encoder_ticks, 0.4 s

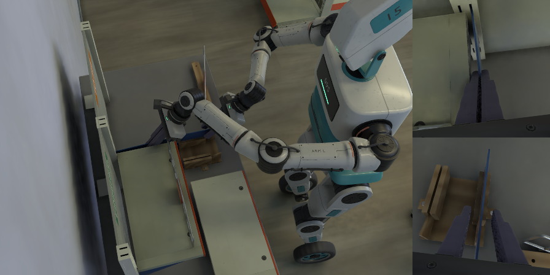R joints 43 33 -68 118 -164 83 64, 506 -89 874, 65 10 -75, 15 -99 0, 34. L joints 89 0 -87 49 -124 75 63, 717 36 1008, 56 11 -82, 18 -98 0, 2. Torso joints 391. Base. Camera 637 831 2341, -7 -52 -85, -99 10 2
2543,2425,1270,3393,181,2988,2776,34,3062,2051,1060,2610,642,2898,2767,2,391,0,0,2048

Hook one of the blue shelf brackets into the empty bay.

2543,2425,1271,3393,181,2988,2776,0,3057,2053,1056,2617,635,2894,2775,8,391,0,0,2048
